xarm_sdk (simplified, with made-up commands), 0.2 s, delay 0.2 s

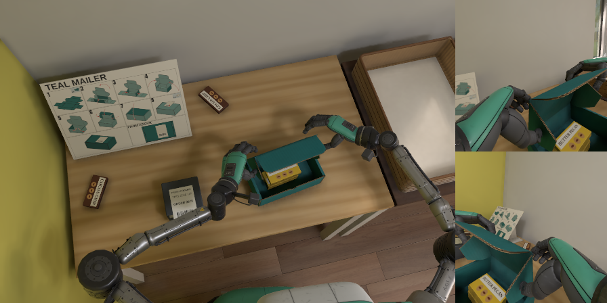R 626 -118 972, -5 65 -76, 74 54 40, 51, tips 14 13 124, 21 79 126, 4 80 125, -12 80 122, -27 82 109. L 559 71 970, 36 -54 -76, -91 -3 -40, 49, tips 14 -16 124, 21 -79 125, 4 -80 125, -13 -80 122, -27 -81 109. Base. Camera 134 163 2121, 37 -1 -93, -3 -100 0
right.set_servo_cartesian([625.7, -118.3, 971.8, 152.1, -30.4, 140.9])
right.set_gripper_position(453)
right.move_thumb(14.1, 13.2, 124.4)
right.move_index(20.8, 79.0, 125.6)
right.move_middle(4.3, 79.8, 125.4)
right.move_ring(-12.2, 80.0, 121.5)
right.move_little(-27.3, 81.6, 109.3)
left.set_servo_cartesian([558.7, 70.5, 969.6, -152.1, -30.3, -103.0])
left.set_gripper_position(432)
left.move_thumb(14.0, -15.6, 123.8)
left.move_index(21.1, -79.2, 125.3)
left.move_middle(4.1, -79.7, 125.0)
left.move_ring(-12.7, -79.9, 121.9)
left.move_little(-27.2, -81.4, 109.0)
base.move(0.0, 0.0, 0.0)

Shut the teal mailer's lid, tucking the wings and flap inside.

right.set_servo_cartesian([605.4, -124.8, 943.2, 143.6, -27.6, 146.9])
right.set_gripper_position(425)
right.move_thumb(15.6, 12.4, 124.9)
right.move_index(20.8, 80.5, 125.9)
right.move_middle(4.3, 80.7, 125.7)
right.move_ring(-12.2, 80.8, 121.5)
right.move_little(-27.3, 82.8, 109.3)
left.set_servo_cartesian([538.5, 62.5, 942.0, -142.9, -27.8, -109.5])
left.set_gripper_position(455)
left.move_thumb(15.2, -11.0, 124.5)
left.move_index(21.2, -80.7, 125.6)
left.move_middle(4.1, -80.0, 125.2)
left.move_ring(-12.7, -80.8, 121.8)
left.move_little(-27.2, -83.0, 109.0)
base.move(0.2, -0.1, 0.0)
